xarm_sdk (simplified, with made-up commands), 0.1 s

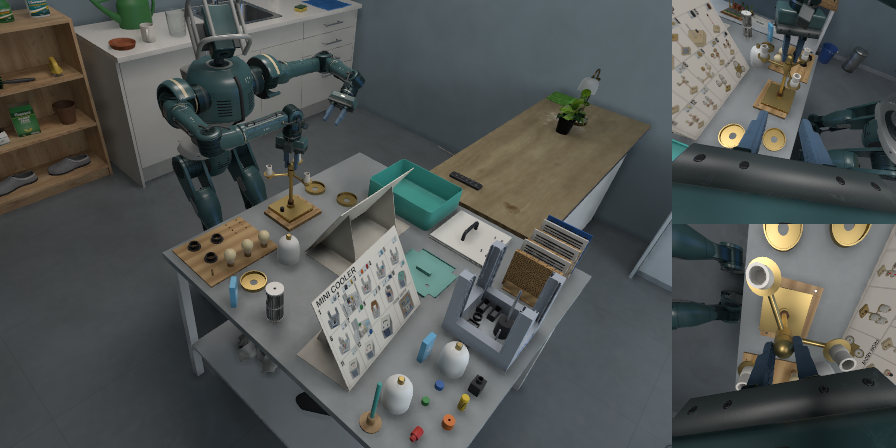R 441 -4 227, -1 0 -100, 90 43 0, 26. L 395 263 309, 13 -81 -57, -99 -17 1, 45. Base. Camera 1527 -1063 1193, -48 61 -63, 74 67 8
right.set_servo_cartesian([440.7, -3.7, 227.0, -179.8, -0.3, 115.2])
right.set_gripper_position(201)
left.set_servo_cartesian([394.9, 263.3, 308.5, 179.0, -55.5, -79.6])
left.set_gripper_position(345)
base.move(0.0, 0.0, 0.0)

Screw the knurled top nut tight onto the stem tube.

right.set_servo_cartesian([440.3, -4.2, 227.0, -179.3, -0.1, 115.2])
right.set_gripper_position(278)
left.set_servo_cartesian([394.9, 263.4, 308.5, 179.0, -55.5, -79.6])
base.move(0.1, 0.1, 0.0)
